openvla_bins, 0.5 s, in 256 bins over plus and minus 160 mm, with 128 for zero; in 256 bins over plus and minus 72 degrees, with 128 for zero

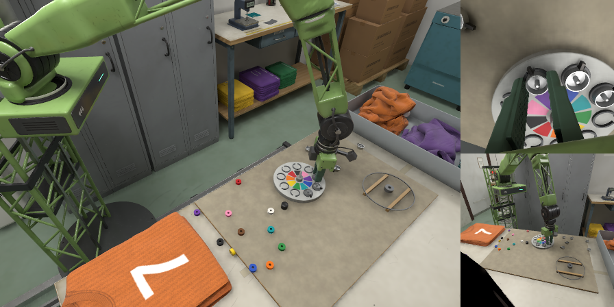R 298 83 950, 0 73 68, -8 68 -73, 23. Base. Camera 741, -1 -73 -68

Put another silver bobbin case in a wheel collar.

128 125 125 128 128 128 94 128 128 128
